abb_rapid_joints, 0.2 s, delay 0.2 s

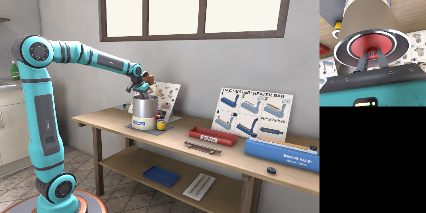R joints -15 -8 112 1 45 -2, 662 164 190, 49 15 -86, -28 96 1, 27. Base. Camera -78 -969 470, 59 77 -24, 80 -60 2
MoveAbsJ [-14.9,-7.8,112.2,1.3,44.6,-1.7], vmax, fine, tool0;
g_MoveTo 26.6;
Set_base [0.0,0.0,0.0];

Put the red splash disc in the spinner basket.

MoveAbsJ [-14.9,-7.8,112.8,1.3,44.0,-1.7], vmax, fine, tool0;
g_MoveTo 0.1;
Set_base [0.2,0.0,0.0];
